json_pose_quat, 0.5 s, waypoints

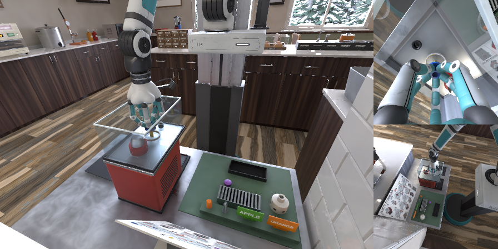R 537 -122 265, 0 0 -100, 99 -10 0, 16, tips 0 -17 145, 16 -5 144, 9 12 144, -9 12 144, -16 -6 144. Base. Camera 976 197 576, -79 -32 -53, -35 93 -4
{"arm": {"position": [0.537, -0.122, 0.265], "rotation": [0.001, -0.742, -0.670, 0.002], "gripper": 0.016, "thumb": [0.000, -0.017, 0.145], "index": [0.016, -0.005, 0.144], "middle": [0.009, 0.012, 0.144], "ring": [-0.009, 0.012, 0.144], "little": [-0.016, -0.006, 0.144]}, "base": [0.000, 0.000, 0.000]}

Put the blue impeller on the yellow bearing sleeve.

{"arm": {"position": [0.536, -0.121, 0.265], "rotation": [-0.001, -0.742, -0.670, 0.002], "gripper": 0.001, "thumb": [0.000, -0.009, 0.140], "index": [0.002, -0.001, 0.136], "middle": [0.003, 0.002, 0.138], "ring": [-0.002, 0.001, 0.137], "little": [-0.001, -0.002, 0.135]}}
